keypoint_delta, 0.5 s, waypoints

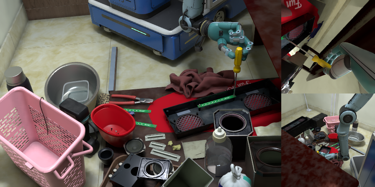R 255 776 1072, 6 -2 -100, 100 3 6, 16, tips 17 39 147, 28 73 149, 7 73 149, -12 52 66, -26 49 61. Camera 1002, -6 65 76, 100 10 0

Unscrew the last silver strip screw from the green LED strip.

R435502481641502532604501553t506530488i497483493m500486493r500500500l501499501
